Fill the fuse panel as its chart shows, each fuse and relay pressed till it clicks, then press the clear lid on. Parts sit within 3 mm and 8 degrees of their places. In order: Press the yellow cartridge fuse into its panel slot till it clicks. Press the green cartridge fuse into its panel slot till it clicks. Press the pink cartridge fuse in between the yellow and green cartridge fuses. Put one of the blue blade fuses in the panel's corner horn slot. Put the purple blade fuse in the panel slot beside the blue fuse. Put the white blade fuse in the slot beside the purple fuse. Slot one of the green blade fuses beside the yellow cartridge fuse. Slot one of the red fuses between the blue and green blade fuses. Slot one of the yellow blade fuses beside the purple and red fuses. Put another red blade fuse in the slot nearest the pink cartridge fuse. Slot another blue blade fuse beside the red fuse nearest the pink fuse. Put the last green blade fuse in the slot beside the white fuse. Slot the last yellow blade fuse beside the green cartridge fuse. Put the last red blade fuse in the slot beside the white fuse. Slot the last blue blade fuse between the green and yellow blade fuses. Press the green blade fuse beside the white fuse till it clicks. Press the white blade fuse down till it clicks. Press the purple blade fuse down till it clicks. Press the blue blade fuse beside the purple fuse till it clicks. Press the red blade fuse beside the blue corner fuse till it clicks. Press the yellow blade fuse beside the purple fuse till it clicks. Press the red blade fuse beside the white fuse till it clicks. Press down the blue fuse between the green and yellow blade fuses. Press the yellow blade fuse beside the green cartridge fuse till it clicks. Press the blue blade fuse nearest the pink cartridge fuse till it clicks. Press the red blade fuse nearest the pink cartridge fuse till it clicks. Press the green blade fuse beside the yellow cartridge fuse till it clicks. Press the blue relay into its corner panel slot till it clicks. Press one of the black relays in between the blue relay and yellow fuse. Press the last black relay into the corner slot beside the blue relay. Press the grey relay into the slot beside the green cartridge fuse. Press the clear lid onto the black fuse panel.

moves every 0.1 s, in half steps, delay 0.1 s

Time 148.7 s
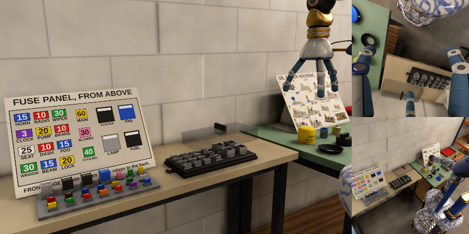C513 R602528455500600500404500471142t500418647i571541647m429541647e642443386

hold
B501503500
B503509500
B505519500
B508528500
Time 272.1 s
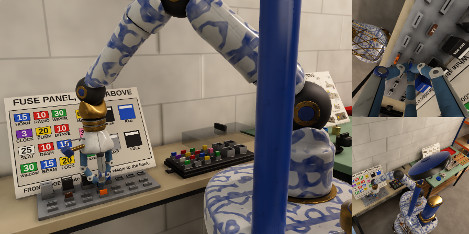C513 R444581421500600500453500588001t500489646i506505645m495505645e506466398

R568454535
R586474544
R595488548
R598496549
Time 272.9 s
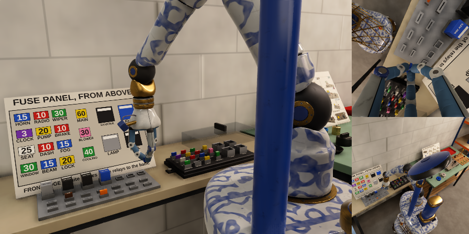C513 R479572440499600500453499588001t500489646i506505645m495505645e528453404

R598500549
R595500548
R591504547
R586508544
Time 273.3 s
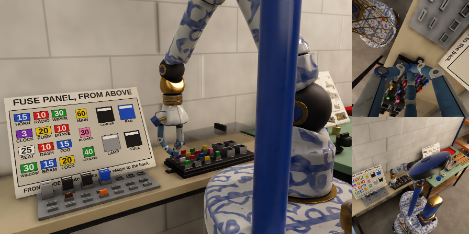C513 R500573450499600500452500588001t500489646i506505645m495505645e536450407

R568518535
R549526525t500514493m517489487
R526528513
R509522504
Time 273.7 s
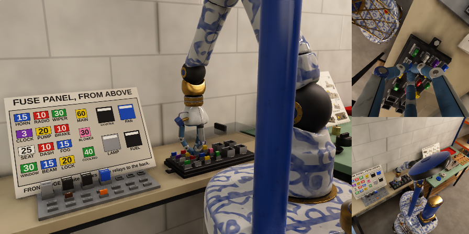C513 R512576457499600500452500588001t500489646i506505645m495505645e538451411

R500512500t500514492m516489488
hold
hold
R500500500
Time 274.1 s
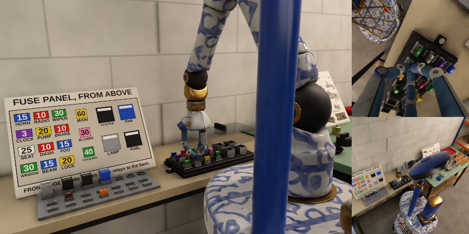C513 R513579457500600500453500588001t500489646i506505645m495505645e537452413

hold
R500502502
R500504502
R500506502
R500508500
R500510500
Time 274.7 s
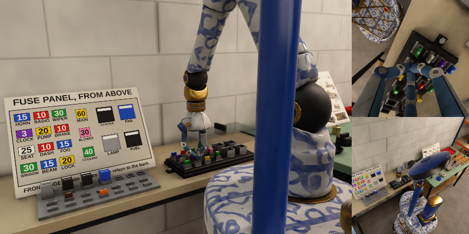C513 R513580458500600500452500588001t500489646i506505645m495505645e537452414

R500512500
R500514500t500515492
R500514500
R500512500
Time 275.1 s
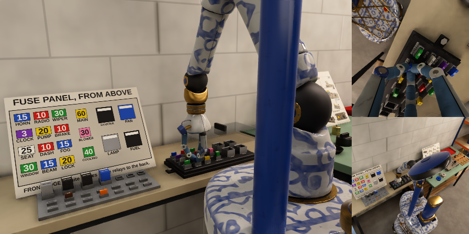C513 R513582458500600500452500588001t500489646i506505644m495505645e536453415

hold
R500510500
hold
Rt500511494i488492492m512492491
R500506500t500504499i496497498m504497498
R500504500t500499500i501500500m499500500
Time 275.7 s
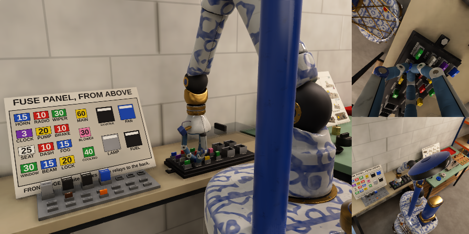C513 R513582458500600500452500588001t500489646i506505644m495505645e535453415

R500500502t500499500i501501500m499500500
R500494500t500499499i501501500m498501500
R500488500t500498500i502501500m498501500
R500482500t500497500i503501500m497502500
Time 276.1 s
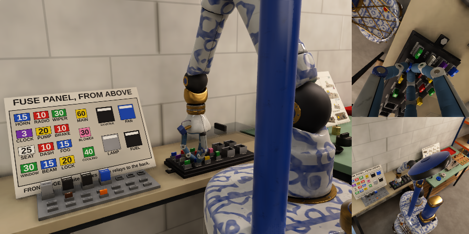C513 R513582458500600500452500588006t500486646i508506645m492506645e536453415

R500480500t500497500
R500482500t500499500i503501501m495502501
R500488500t500499500i504501501
Ri504501501m496501501
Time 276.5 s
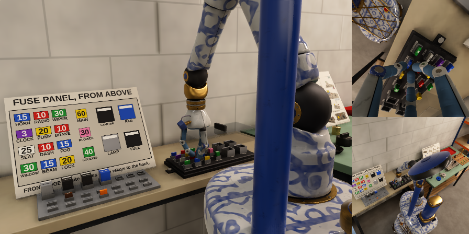C513 R513578458500600500453500588014t500484646i511507645m488508646e538451412

Ri503501501
Ri502501501
R498500499t500502500i499499500m502498500
R487498489t500504500i496498500m504497500
R475496479
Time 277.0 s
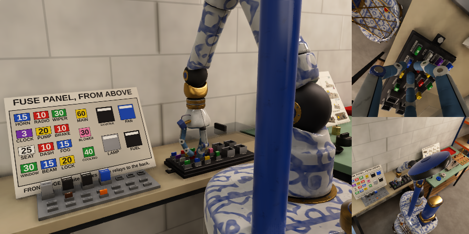C513 R513578457500600500453500588015t500484646i514508646m487508646e538451412

R467500473t500504500i496498500m504498500
R467504473t500504500i496498500m504498500
R477504483t500504500i496498500m504498500
R490504494t500504500i496498500m504497500
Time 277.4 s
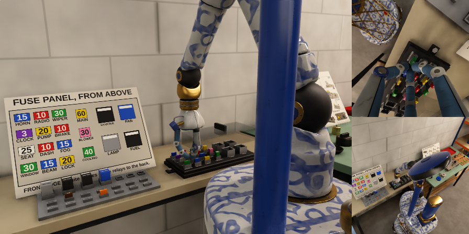C513 R507578453500600500452500588006t500489646i509506646m491505647e536451410

R498508500t500504500i496497500m504497500
R500514500t500504500i496497500m504498500
R502518500t500501500i498499499m503499499
R501524498t500505498i494497497m506497497
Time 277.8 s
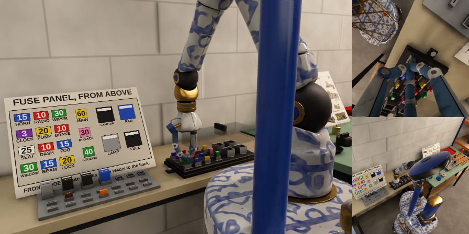C513 R505579452500600500453500588000t500491647i507503647m494503647e535452410

R500522500m507497497
R501518498
hold
hold
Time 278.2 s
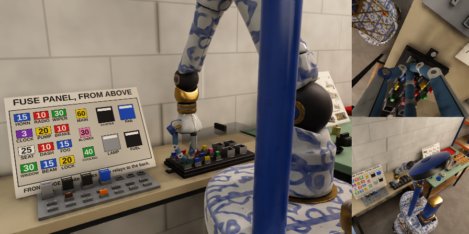C513 R505580452499600501453499588000t500491647i506503646m494502646e534452411

R501506498m505498498
R501496498i495498498
R497490505e497498495
R492484516t500504498i495497497
R482490529
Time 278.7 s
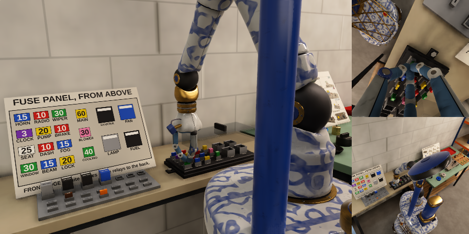C513 R505579452500600500452500588000t500492647i507503647m494503647e534452410

R478500538
R486510526
R494516510
R500518500
